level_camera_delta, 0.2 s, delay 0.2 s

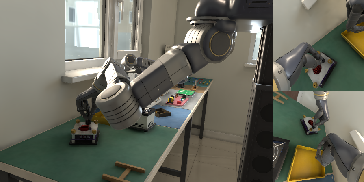R -112 291 1051, -6 100 -7, -69 -9 -71, 0, tips 16 40 106, 19 51 108, 7 44 68, -10 41 60, -21 40 55. L -180 307 897, 0 100 0, 93 0 -38, 0, tips 14 -40 124, 23 -48 125, 6 -50 125, -10 -41 63, -22 -40 57. Base. Camera 386, 1 21 98, 100 -5 0

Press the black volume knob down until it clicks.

R500500500t501500499i500498499m500500500r500500500l500500499 L500503500t502484495i499506498m499506497r500500497l500499498 B500500500
